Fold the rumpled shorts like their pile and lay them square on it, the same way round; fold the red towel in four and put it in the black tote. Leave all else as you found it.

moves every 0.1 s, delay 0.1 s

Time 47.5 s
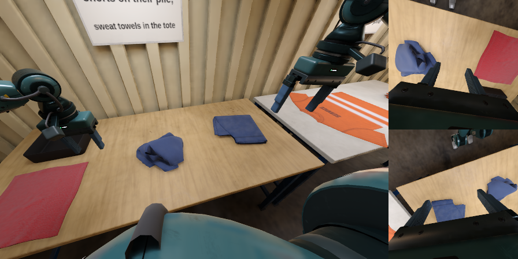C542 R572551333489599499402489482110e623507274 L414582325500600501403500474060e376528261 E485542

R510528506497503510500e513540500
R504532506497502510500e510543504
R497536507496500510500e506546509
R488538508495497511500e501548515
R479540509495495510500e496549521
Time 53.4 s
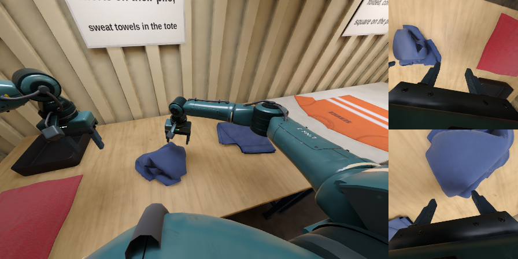C542 R478618365489599509401488506082e554556330 L414582325500600500403500474060e376528261 E485542

R490501505503516505500e497500500
R489501505502516505494
R490500506502516504500
R490501505502516504495
R490501506502516505500
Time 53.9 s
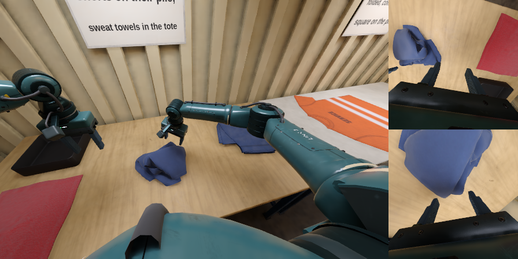C542 R473619368484597517409479535071e551557329 L414582325500600500403500474060e376528261 E485542

R491501506502516505494
R490501505502515505500
R490503505502514504500
R493512506502509502500
R495522507
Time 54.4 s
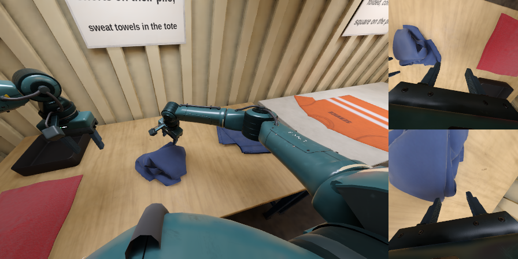C542 R467619371482595526424470558060e548559328 L414582325500600500403500474060e376528261 E485542

R496527508e487509496
R495527508e485509495
R495527509e484511493
R495526507e484511492
R498516504
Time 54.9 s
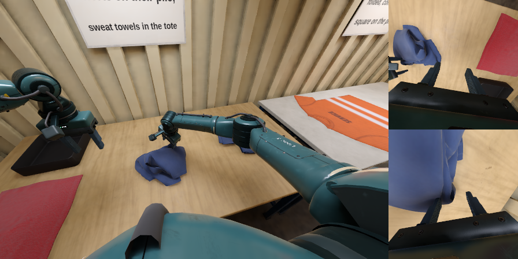C542 R465632375482595527426469560060e540564326 L414582325500600500403500474060e376528261 E485542

R499505502
hold
hold
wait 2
R500502500500500500495
R500508501
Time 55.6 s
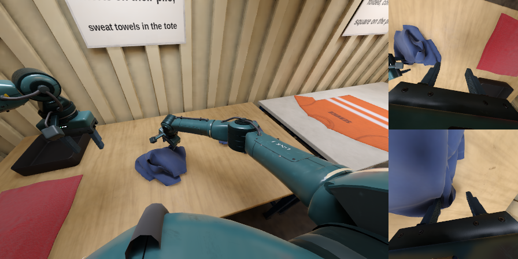C542 R464637376482595527426469560060e537566324 L414582325500600500403500474060e376528261 E485542

R501514502500500500481
R502512500
R502506498501500500479
R503503497
R503502497
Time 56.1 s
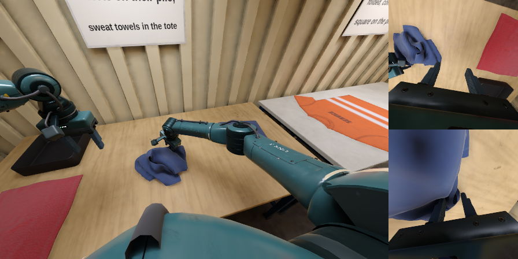C542 R465641376483595527426469560032e536568323 L414582325500600500403500474060e376528261 E485542

hold
hold
hold
R500501500499500501490
R500501500499500501490
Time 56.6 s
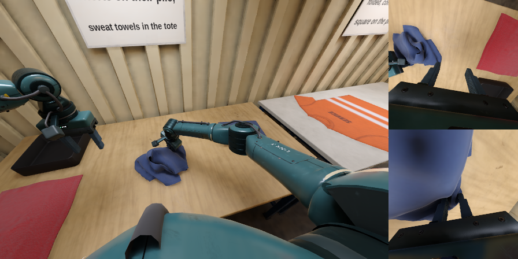C542 R465641376482595527426469560025e538568324 L414582325500600500403500474060e376528261 E485542

R500501501500500500490
R499500500501500500492
R499500500500500500494
hold
hold
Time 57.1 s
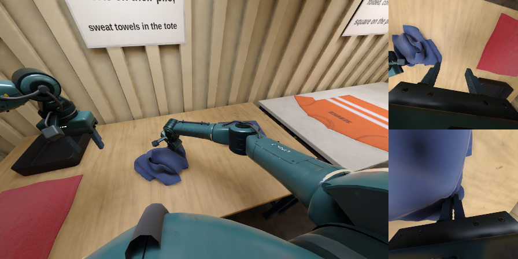C542 R465641376482595527426469560006e538569324 L414582325500600500403500474060e376528261 E485542

hold
R500500500501500500490
hold
hold
hold
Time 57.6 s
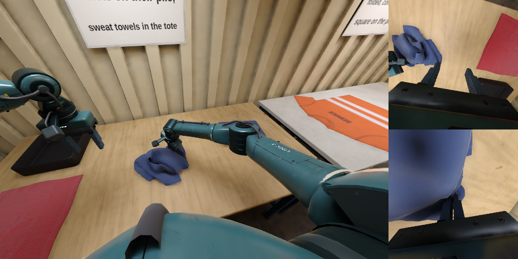C542 R465641376482594528426468560005e538569324 L414582325500600500403500474060e376528261 E485542

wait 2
R500487500501501500500
R500473499502502501500
R500466499502501502500
R500467499502501501500e513484507
R500468498503502501500e511483507
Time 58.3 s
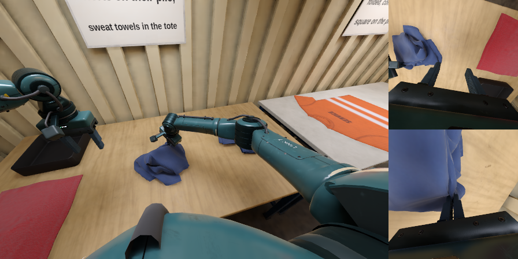C542 R466630375481593531428466560005e543565326 L414582325500600500403500474060e376528261 E485542

R500467498503502501500e511484506
R501467499502501501500e509484506
R501466499502501502500
R500467498503502502500
R500467498503502502500
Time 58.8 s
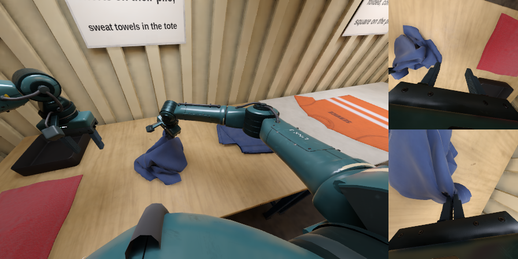C542 R466613374480591536431461560004e548557329 L414582325500600500403500474060e376528261 E485542

R501464497504502502500
R501461495506502503500
R502460495506502504500e512484503
R502460494506502504500e510481503
R502460495506503504500e510482502
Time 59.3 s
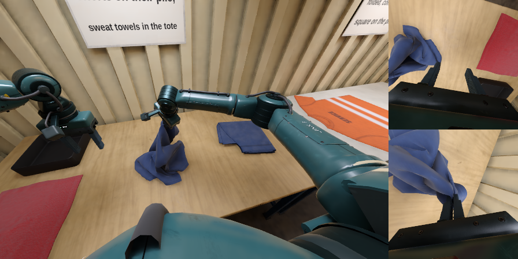C542 R467593372476586546435451558004e554549331 L414582325500600500403500474060e376528261 E485542

R501461494506503504500e509485501
R502460494507502505500e507485501
R502459494507502505500e506483501
R503460495507503504500
R502460495506503504500
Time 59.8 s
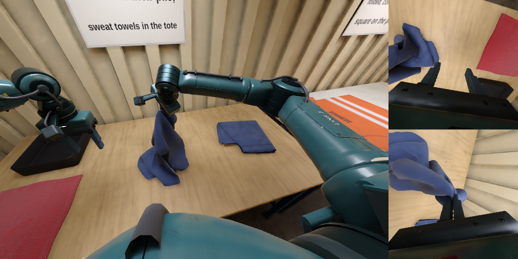C542 R468570369472577557442439554004e558539332 L414581325500600500403500474060e376527261 E485542

R501458494506502505500
R502459494507502504500
R502458494508502504500e502482499
R501458494507502505500e503479498
R502458495507502505500
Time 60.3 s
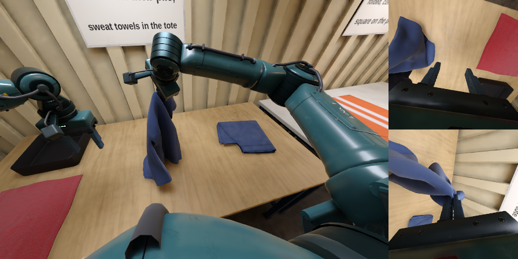C542 R469549366469567567450428548004e560532331 L414582325500600500403500474060e376528261 E485542

R502458494508501505500
R501456494508501505500
R501457494508501505500
R501457494508501505500e500480496
R501457494508502505500
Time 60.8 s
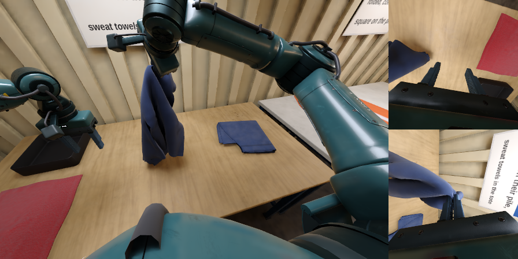C542 R470526363465554577457418539004e561522330 L414582325500600500403500474060e376528261 E485542

R502456494508502505500
R502457494508501505500
R502456494509501505500e499482494
R501460493508501505500e499482494
R500474495505501503500
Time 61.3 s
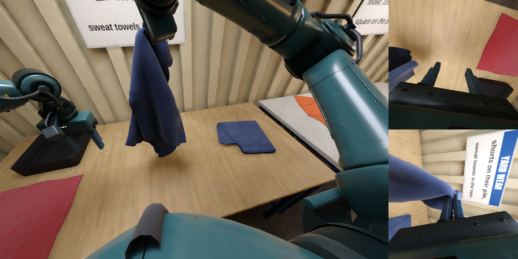C542 R471504359464539584465410527004e560513327 L414582325500600500403500474060e376528261 E485542

hold
hold
hold
R501499500501500501500
hold
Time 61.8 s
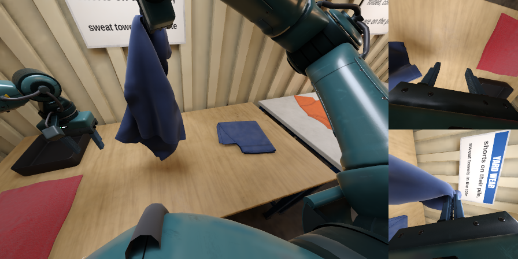C542 R471500358464537586467409525004e560510326 L414582325500600500403500474060e376528261 E485542

hold
E502499
E517489
E541473
E559461
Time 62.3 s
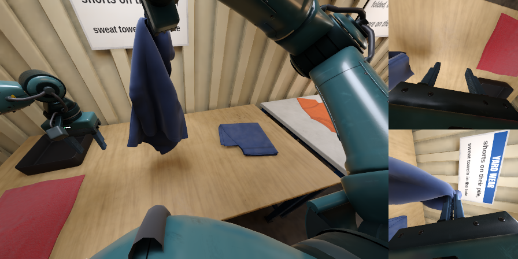C540 R475500359466536587468409526004e563510324 L417583328500600500403500478060e377528265 E487541

E557462
hold
hold
hold
hold
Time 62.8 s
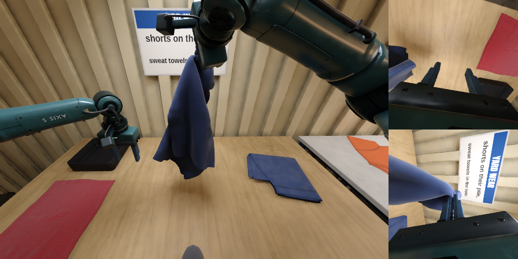C532 R504503360486536592475409532004e581513306 L440585342500600500400500500060e387531290 E500532

hold
hold
hold
hold
hold
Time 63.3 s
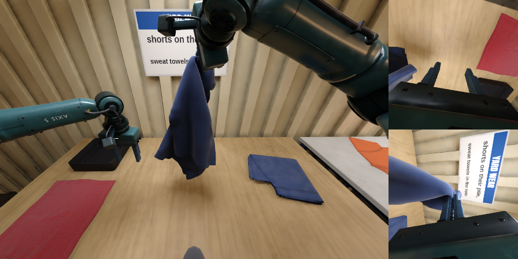C532 R504503360487536592475409532004e581513306 L440585343500600500400500500060e387531290 E500532

hold
hold
hold
hold
hold
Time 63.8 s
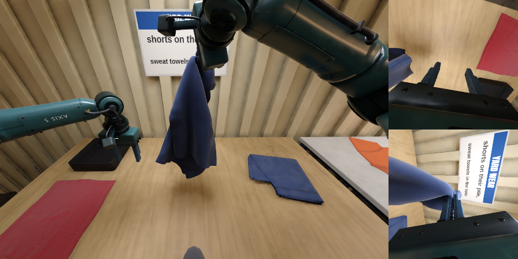C532 R504503360487536592475409532004e581513306 L440585343500600500400500500060e387531290 E500532

hold
hold
hold
hold
hold
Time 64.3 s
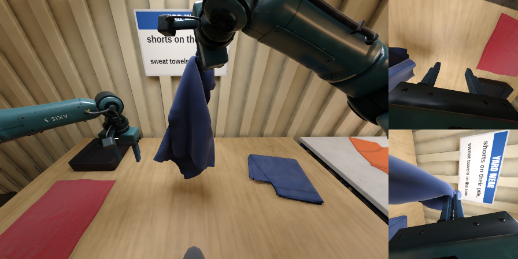C532 R504503360487536592475409532004e581513306 L440585343500600500400500500060e387531290 E500532

hold
hold
hold
hold
hold
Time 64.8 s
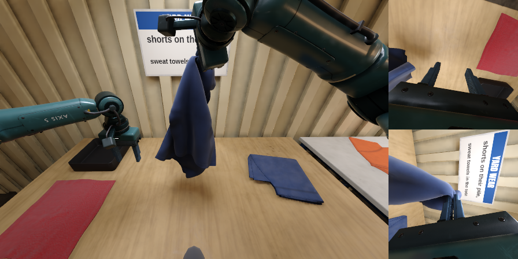C532 R504503360487536592475409532004e581513306 L440585343500600500400500500060e387531290 E500532

hold
hold
hold
hold
hold
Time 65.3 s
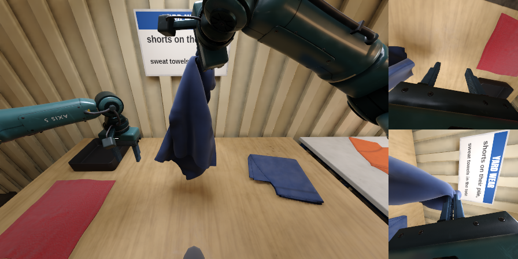C532 R504503360487536592475409532004e581513306 L440585343500600500400500500060e387531290 E500532

hold
hold
hold
hold
hold
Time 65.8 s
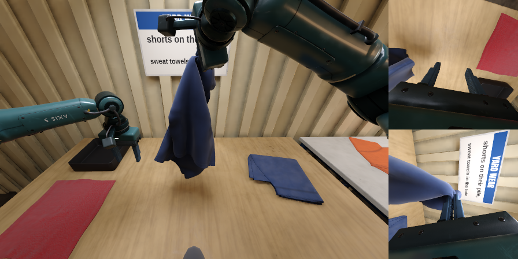C532 R504503360487536592475409532004e581513306 L440585343500600500400500500060e387531290 E500532

hold
hold
hold
hold
hold
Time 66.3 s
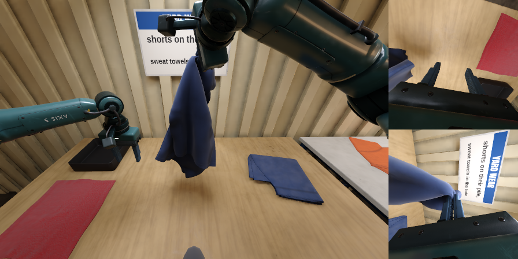C532 R504503360487536592475409532004e581513306 L440585343500600500400500500060e387531290 E500532

hold
hold
hold
hold
hold
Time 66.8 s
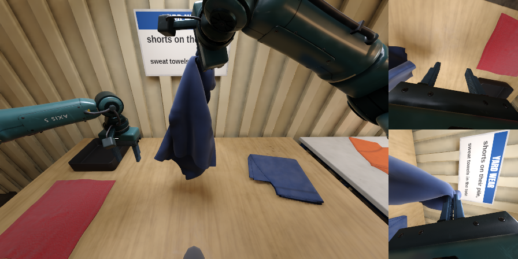C532 R504503360487536592475409532004e581513306 L440585343500600500400500500060e387531290 E500532

hold
hold
hold
hold
hold
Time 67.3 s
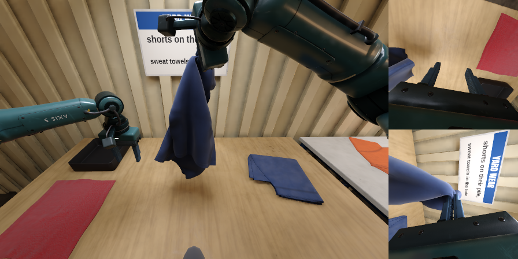C532 R504503360487536592475409532004e581513306 L440585343500600500400500500060e387531290 E500532

hold
hold
hold
hold
hold
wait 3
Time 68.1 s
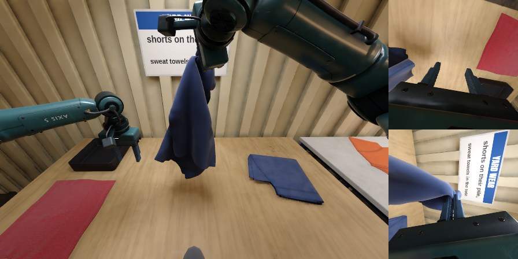C532 R504503360487536592475409532004e581513306 L440585343500600500400500500060e387531290 E500532

hold
hold
hold
hold
hold
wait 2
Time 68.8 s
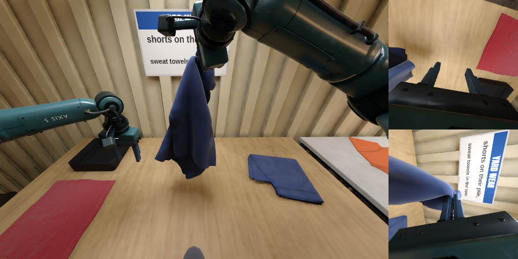C532 R504503360487536592475409532004e581513306 L440585343500600500400500500060e387531290 E500532

hold
hold
hold
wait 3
R499504498498496496500
R499507497496492491500
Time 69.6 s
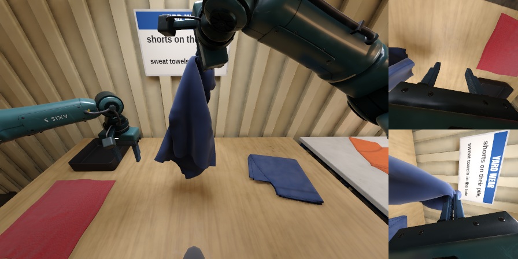C532 R504503360487536592475409532004e581513306 L440585343500600500400500500060e387531290 E500532

R499509497495490489500
R499509497495490489500
R499509497494490489500
R499509496494490489500
R499509496495490489500
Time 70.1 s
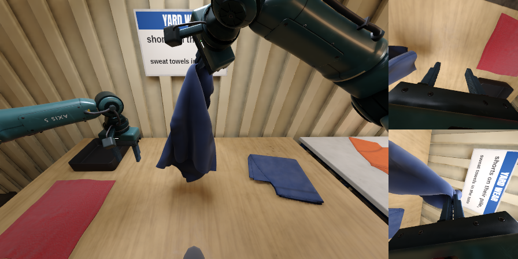C532 R503507359480548585452419534004e583513306 L440585343500600500400500500060e387531290 E500532

R500509496495490488500
R500508497495490488500
R500508496495490489500
R499509496494490489500e499497499
R500509496494490489500e499497499
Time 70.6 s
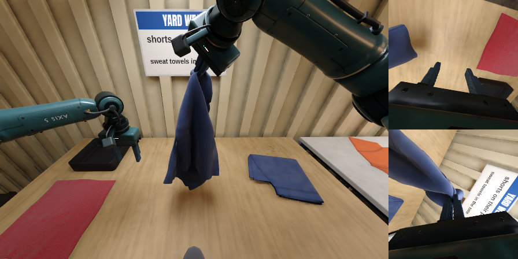C532 R503513357477561576430435531004e584513306 L440585343500600500400500500060e387531290 E500532

R500507496496488489500e500498499
R500506497498487490500
R500505497498486490500
R499505497498486490500
R499505497498486491500
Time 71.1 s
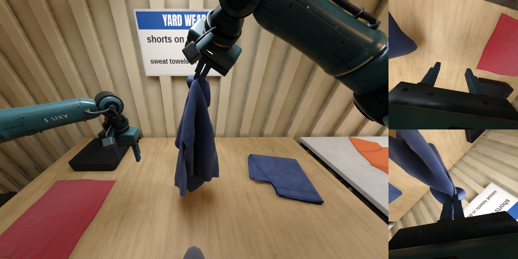C532 R503517355474571565413453517004e584513305 L440585343500600500400500500060e387531290 E500532

R500505497498487491500
R500505497498487491500
R500505496498486490500
R500506496499486490500
R500506497499486491500
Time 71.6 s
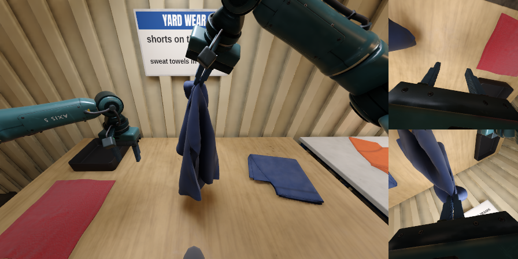C532 R503520353472579555405470495004e583513306 L440585343500600500400500500060e387531290 E500532

R500505497498486491500
R500505496498486490500
R500505496498486490500
R500505497498487491500
R500503498499492495500
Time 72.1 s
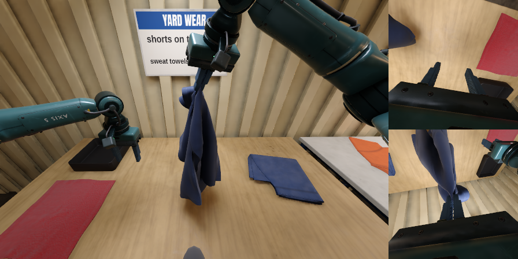C532 R503523352474586544406488468004e580514307 L440585343500600500400500500060e387531290 E500532

hold
hold
hold
hold
hold
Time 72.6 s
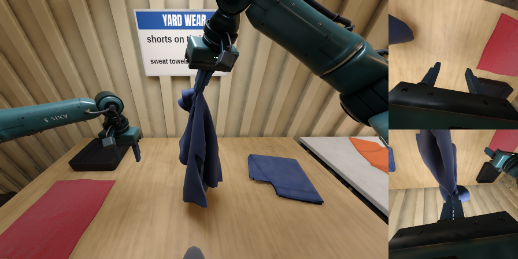C532 R503524351475587542407490464004e580514307 L440585343500600500400500500060e387531290 E500532

hold
hold
hold
hold
hold
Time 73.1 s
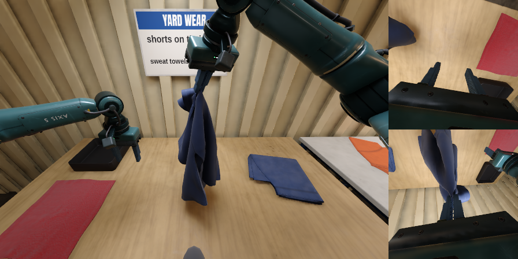C532 R503524351475587542407490464004e580514307 L440585343500600500400500500060e387531290 E500532

hold
hold
hold
hold
R500499500
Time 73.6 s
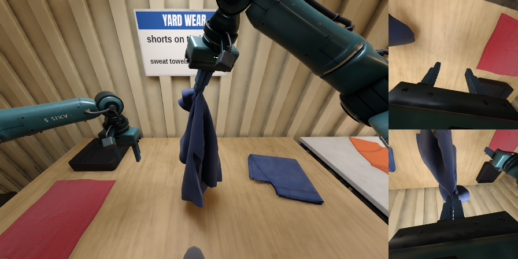C532 R503524351475587542407490464004e580514307 L440585343500600500400500500060e387531290 E500532

hold
hold
hold
hold
hold
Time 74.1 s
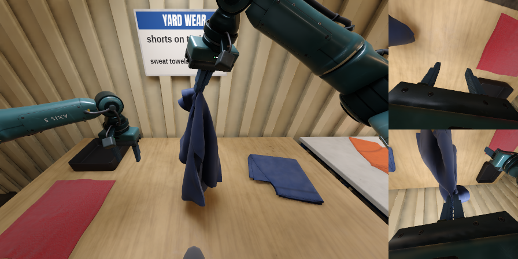C532 R503524351475587542407490464004e580514307 L440585343500600500400500500060e387531290 E500532

hold
hold
hold
hold
hold
